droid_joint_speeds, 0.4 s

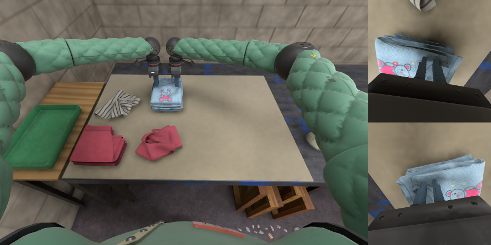R joints 82 16 -96 73 86 -80 -31, 891 42 925, -3 -1 -100, -100 1 3, 16. L joints 85 32 -101 82 88 -76 -41, 892 158 926, -2 0 -100, 100 -1 -2, 16. Torso joints 768. Base. Head 0 52. Camera 144 2 1519, 61 0 -79, 0 -100 0

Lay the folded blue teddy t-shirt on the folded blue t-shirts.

[-0.03, -0.01, -0.01, -0.03, -0.06, 0.05, -0.01, 0.88, -0.04, -0.01, 0.00, -0.03, -0.06, 0.06, 0.01, 0.88, 0.001, 0.000, 0.000, 0.000, 0.00, 0.00]
